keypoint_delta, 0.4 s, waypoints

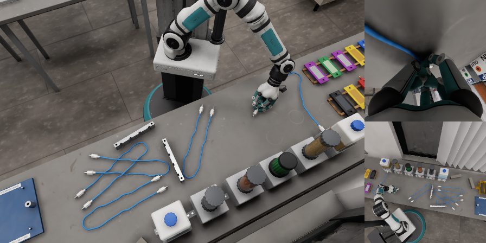R 380 1085 593, -28 87 -42, -49 -50 -71, 17, tips 0 22 111, 9 0 144, -15 -16 86, 3 -5 128, -10 -1 144. Base. Camera 1097, 0 90 43, 100 0 0

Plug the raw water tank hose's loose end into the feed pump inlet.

R495468492509507507501494486t500506489i486500491m503499508r508489482l514499491 B500500500
